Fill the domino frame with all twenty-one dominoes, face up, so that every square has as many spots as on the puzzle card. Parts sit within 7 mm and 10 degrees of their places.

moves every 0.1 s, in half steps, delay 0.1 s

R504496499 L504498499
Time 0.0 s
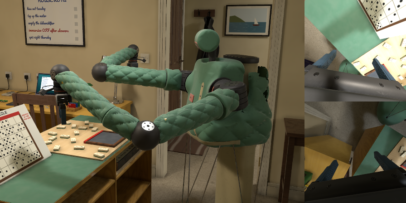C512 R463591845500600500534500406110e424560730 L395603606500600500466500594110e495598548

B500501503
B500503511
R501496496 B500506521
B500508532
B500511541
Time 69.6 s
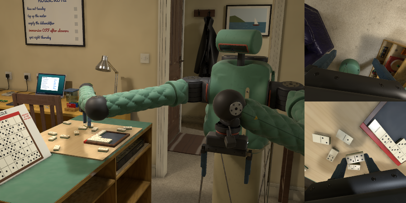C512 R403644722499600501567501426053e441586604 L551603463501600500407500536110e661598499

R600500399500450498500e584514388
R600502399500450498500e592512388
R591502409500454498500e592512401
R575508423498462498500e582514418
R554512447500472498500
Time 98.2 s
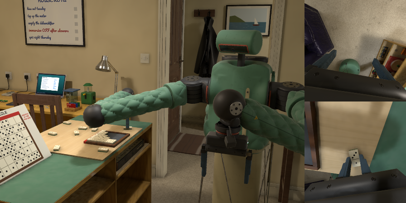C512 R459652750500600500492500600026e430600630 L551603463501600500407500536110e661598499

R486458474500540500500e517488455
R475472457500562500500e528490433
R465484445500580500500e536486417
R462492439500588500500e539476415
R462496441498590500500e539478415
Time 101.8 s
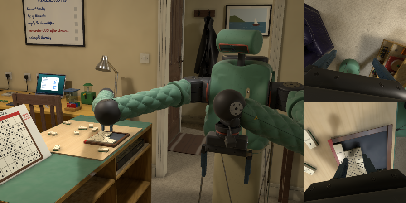C512 R429647713500600500595500468065e449584592 L551603463500600500407500536110e661598499

R418488570500494500500e455510564
R405494580500492500500e451514574
R402496582500492500500e452506578
R404498582500494502500e456508580
R405502580500494502500
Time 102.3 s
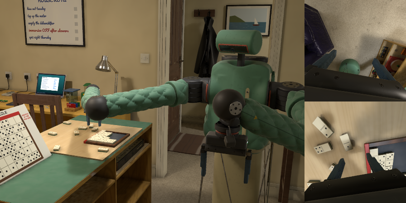C512 R403646734501600500597499474066e435586615 L551603463501600500407500536110e661598499

R416508570500494502500
R429514562500494502500
R454514540
R477512520
R493508505
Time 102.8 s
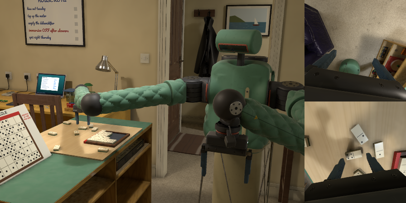C512 R386650747501600500597499478066e428586630 L551603463500600500407500536110e661598499

hold
R502500500
hold
hold
hold
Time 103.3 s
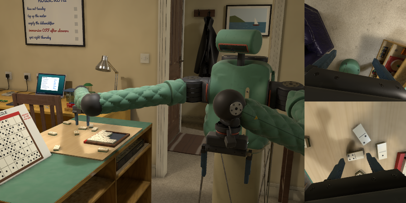C512 R386651747500600500597500478066e428586631 L551603463500600500407500536110e661598499

hold
hold
hold
R502494500
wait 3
R504508501
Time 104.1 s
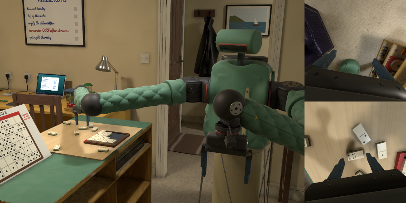C512 R386651747500600500597500478066e428586630 L551603463500600500407500536110e661598499

R504518501
R502516502e503520495
R500510502e503518495
R502504502e503508493
hold
